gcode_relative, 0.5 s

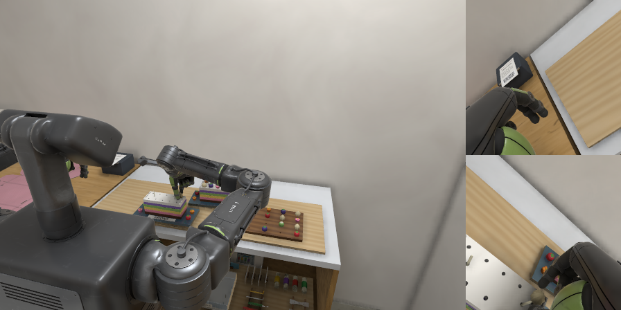R 530 19 961, -1 0 -100, 100 9 -1, 13, tips 15 28 124, 15 66 125, 6 44 72, -10 41 64, -21 40 58. L 444 393 1012, 0 0 -100, -100 1 0, 69, tips 15 -5 124, 23 -89 125, 6 -88 125, -10 -40 66, -22 -39 60. Base. Camera -303 -392 1536, 88 22 -42, 24 -97 1

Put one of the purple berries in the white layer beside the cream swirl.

T1 G91 G1 X0.1 Y-2.0 Z15.2 A0.0 B0.0 C0.0 S13.0
T1 M100 (middle) 0.0 -0.1 1.0
T1 M100 (ring) 0.0 -1.1 1.9
T1 M100 (little) -0.2 0.0 0.9
T2 G91 G1 X0.0 Y0.0 Z0.0 A0.0 B0.0 C0.0 S68.9
